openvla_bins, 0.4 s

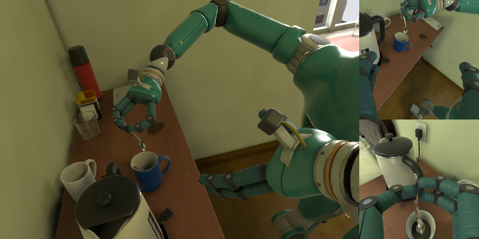R -129 28 581, -35 86 -38, -90 -19 40, 0, tips 0 -10 129, 12 7 130, -12 5 130. L 96 46 379, -41 -3 91, 65 -71 27, 126, tips 0 75 145, 12 -74 147, -12 -74 147. Camera 583, -11 -80 -59

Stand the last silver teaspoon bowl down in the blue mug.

128 149 145 128 128 128 0 128 128 128 128 127 127 128 128 128 128 128 128 128 128 128 255 128 128 128 128 128 128 128 128 128
